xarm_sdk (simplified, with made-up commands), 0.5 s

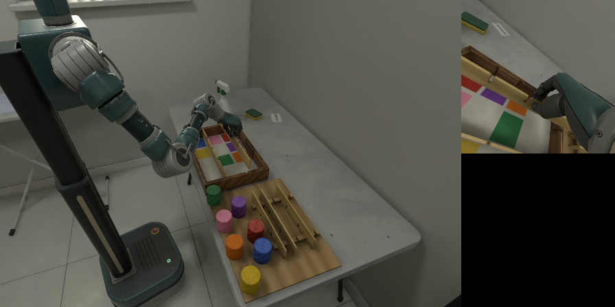R 561 -74 154, 9 -2 -100, 97 -24 9, 1, tips 15 39 124, 24 55 126, 7 56 125, -10 43 56, -22 42 51. Base. Camera 47 -879 815, 41 66 -63, 85 -53 0
arm.set_servo_cartesian([561.2, -73.9, 153.6, 174.6, 0.1, 76.2])
arm.set_gripper_position(7)
arm.move_thumb(14.8, 39.3, 124.3)
arm.move_index(23.7, 54.6, 125.6)
arm.move_middle(6.6, 55.5, 124.6)
arm.move_ring(-9.9, 42.7, 55.8)
arm.move_little(-21.7, 41.6, 51.1)
base.move(0.0, 0.0, 0.0)

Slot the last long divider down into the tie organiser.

arm.set_servo_cartesian([561.9, -58.8, 136.5, 174.7, 0.1, 76.2])
arm.set_gripper_position(0)
arm.move_thumb(16.6, 52.6, 119.6)
arm.move_index(22.0, 47.2, 122.9)
arm.move_middle(6.1, 50.7, 122.5)
arm.move_ring(-10.2, 42.1, 56.0)
arm.move_little(-21.3, 41.6, 51.1)
